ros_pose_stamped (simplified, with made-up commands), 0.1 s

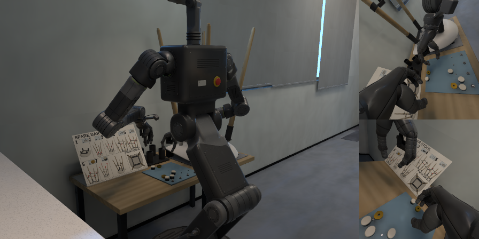R 343 -147 702, 0 21 -98, 91 41 9, 37, tips 15 21 124, 24 73 125, 6 73 125, -10 40 66, -21 39 60. L 346 6 772, 0 1 -100, -52 85 1, 37, tips 15 -21 124, 24 -73 126, 7 -73 126, -10 -40 66, -22 -39 59. Base. Camera -1010 1033 1266, 71 -67 -21, -69 -73 0
right_pose: {position: {x: 0.3427, y: -0.1472, z: 0.7019}, orientation: {x: -0.535, y: -0.838, z: -0.089, w: 0.059}}
right_gripper: {position: 0.0371}
right_thumb: {thumb_x: 0.0146, thumb_y: 0.0208, thumb_z: 0.1244}
right_index: {index_x: 0.0238, index_y: 0.0730, index_z: 0.1252}
right_middle: {middle_x: 0.0063, middle_y: 0.0728, middle_z: 0.1252}
right_ring: {ring_x: -0.0097, ring_y: 0.0402, ring_z: 0.0657}
right_little: {little_x: -0.0211, little_y: 0.0387, little_z: 0.0598}
left_pose: {position: {x: 0.3462, y: 0.0062, z: 0.7716}, orientation: {x: 0.270, y: -0.963, z: -0.004, w: 0.001}}
left_gripper: {position: 0.0369}
left_thumb: {thumb_x: 0.0152, thumb_y: -0.0209, thumb_z: 0.1244}
left_index: {index_x: 0.0236, index_y: -0.0729, index_z: 0.1256}
left_middle: {middle_x: 0.0065, middle_y: -0.0727, middle_z: 0.1257}
left_ring: {ring_x: -0.0103, ring_y: -0.0405, ring_z: 0.0661}
left_little: {little_x: -0.0215, little_y: -0.0395, little_z: 0.0593}
base: {forward: 0.0000, left: 0.0000, turn_left: 0.000}

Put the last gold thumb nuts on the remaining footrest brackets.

right_pose: {position: {x: 0.3739, y: -0.1464, z: 0.6801}, orientation: {x: -0.550, y: -0.832, z: -0.063, w: 0.032}}
right_gripper: {position: 0.0369}
right_thumb: {thumb_x: 0.0147, thumb_y: 0.0208, thumb_z: 0.1243}
right_ring: {ring_x: -0.0098, ring_y: 0.0403, ring_z: 0.0653}
right_little: {little_x: -0.0208, little_y: 0.0387, little_z: 0.0599}
left_pose: {position: {x: 0.3241, y: -0.0162, z: 0.7281}, orientation: {x: 0.237, y: -0.972, z: -0.001, w: -0.001}}
left_thumb: {thumb_x: 0.0153, thumb_y: -0.0207, thumb_z: 0.1244}
left_middle: {middle_x: 0.0065, middle_y: -0.0729, middle_z: 0.1258}
left_ring: {ring_x: -0.0104, ring_y: -0.0407, ring_z: 0.0662}
left_little: {little_x: -0.0215, little_y: -0.0388, little_z: 0.0585}
base: {forward: 0.0001, left: 0.0000, turn_left: 0.000}
